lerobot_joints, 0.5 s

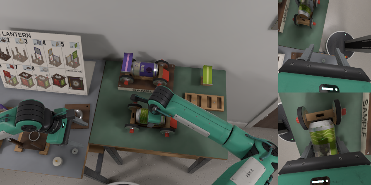R joints 36 50 -55 116 -120 85 -24, 478 -222 62, 3 16 -99, 98 -20 0, 64. L joints 55 37 -63 132 78 -83 166, 382 32 229, -8 -47 -88, -98 18 0, 66. Torso joints 748. Camera 142 -183 1046, 42 0 -91, -9 -100 -4
{"right_j1.pos": 35.6, "right_j2.pos": 49.7, "right_j3.pos": -55.0, "right_j4.pos": 115.7, "right_j5.pos": -119.8, "right_j6.pos": 85.3, "right_j7.pos": -24.5, "right_grip.pos": 59, "left_j1.pos": 55.2, "left_j2.pos": 36.9, "left_j3.pos": -63.0, "left_j4.pos": 132.1, "left_j5.pos": 78.4, "left_j6.pos": -83.1, "left_j7.pos": 165.8, "left_grip.pos": 60, "t1.pos": 748.4}

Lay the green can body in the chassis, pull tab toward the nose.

{"right_j1.pos": 35.1, "right_j2.pos": 49.4, "right_j3.pos": -55.4, "right_j4.pos": 114.8, "right_j5.pos": -120.4, "right_j6.pos": 84.4, "right_j7.pos": -24.9, "right_grip.pos": 49, "left_j1.pos": 55.2, "left_j2.pos": 36.9, "left_j3.pos": -63.0, "left_j4.pos": 132.0, "left_j5.pos": 78.4, "left_j6.pos": -83.1, "left_j7.pos": 165.7, "left_grip.pos": 60, "t1.pos": 748.4}
